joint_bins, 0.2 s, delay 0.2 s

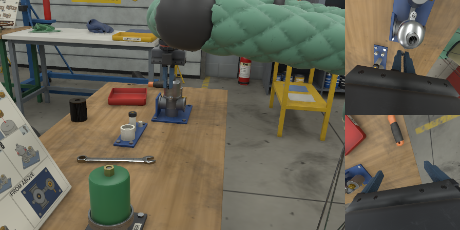R joints 98 56 -95 96 -86 91 -140, 821 -379 162, 0 0 -100, 0 -100 0, 110. L joints 101 30 -101 104 98 -83 -9, 744 11 138, 0 0 -100, -99 -14 0, 8. Torso joints 569. Camera 399 1098 467, 27 -89 -36, -95 -30 2

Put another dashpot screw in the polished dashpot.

128 128 128 128 128 128 128 255 126 128 127 128 126 129 128 0 128
